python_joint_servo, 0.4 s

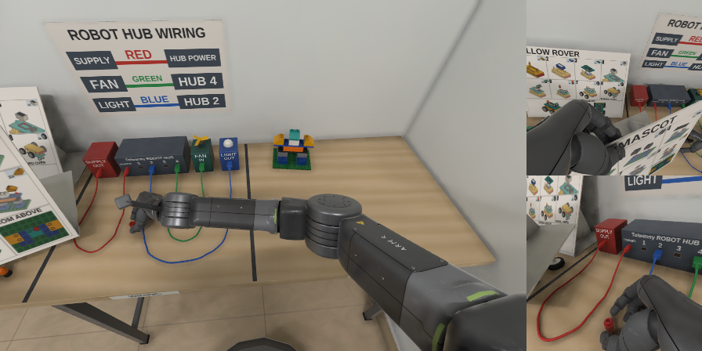R joints 61 -5 -85 69 27 -38 95, 477 269 21, -12 66 -74, 98 18 0, 13, tips 15 27 124, 15 67 125, 6 44 74, -10 40 66, -22 39 60. L joints 106 72 -68 44 104 -101 7, 438 580 352, -12 -64 -76, -94 -17 29, 0, tips 16 -40 124, 22 -53 125, 5 -51 124, -12 -49 122, -28 -50 110. Torso joints 284. Base. Head -9 45. Camera 96 -8 573, 66 -11 -74, -16 -99 1
right.servo_j([1.059, -0.083, -1.491, 1.211, 0.474, -0.657, 1.654])
right.gripper.move(0.013)
right.move_thumb(0.015, 0.027, 0.124)
right.move_index(0.015, 0.067, 0.125)
right.move_middle(0.006, 0.044, 0.074)
right.move_ring(-0.010, 0.040, 0.066)
right.move_little(-0.022, 0.039, 0.060)
left.servo_j([1.845, 1.259, -1.179, 0.769, 1.812, -1.767, 0.130])
left.gripper.move(0.000)
left.move_thumb(0.016, -0.040, 0.124)
left.move_index(0.022, -0.053, 0.125)
left.move_middle(0.005, -0.051, 0.124)
left.move_ring(-0.012, -0.049, 0.122)
left.move_little(-0.028, -0.050, 0.110)
torso.move(0.284)
base.move(0.000, 0.000, 0.000)
head.move(-0.158, 0.784)

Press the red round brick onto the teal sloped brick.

right.servo_j([1.059, -0.089, -1.496, 1.199, 0.473, -0.650, 1.657])
right.gripper.move(0.005)
right.move_thumb(0.015, 0.033, 0.124)
right.move_index(0.015, 0.062, 0.125)
right.move_middle(0.006, 0.043, 0.075)
right.move_little(-0.021, 0.039, 0.060)
left.servo_j([1.850, 1.257, -1.179, 0.765, 1.809, -1.772, 0.131])
left.move_thumb(0.020, -0.078, 0.101)
left.move_index(0.018, -0.029, 0.113)
left.move_middle(0.005, -0.040, 0.118)
left.move_ring(-0.011, -0.043, 0.120)
head.move(-0.157, 0.783)
